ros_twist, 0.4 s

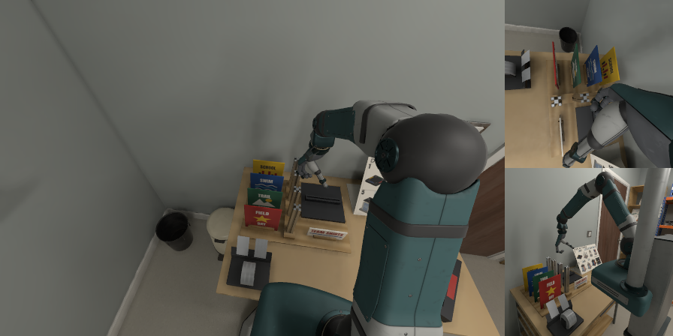R 497 122 338, -37 -47 -80, 50 62 -60, 63, tips 15 -12 123, 22 66 96, 5 67 101. Base. Head 18 50. Camera 14 197 937, 61 20 -77, 30 -95 0

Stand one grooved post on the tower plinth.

twist: {linear: {x: -0.004, y: 0.005, z: -0.003}, angular: {x: 0.00, y: 0.00, z: 0.07}}
gripper: {position: 0.063}
thumb: {thumb_x: 0.000, thumb_y: 0.000, thumb_z: 0.000}
index: {index_x: 0.000, index_y: 0.000, index_z: 0.000}
middle: {middle_x: 0.000, middle_y: 0.000, middle_z: 0.000}
cmd_vel: {linear: {x: 0.000, y: 0.000}, angular: {z: 0.000}}
head: {pan: 0.00, tilt: 0.00}
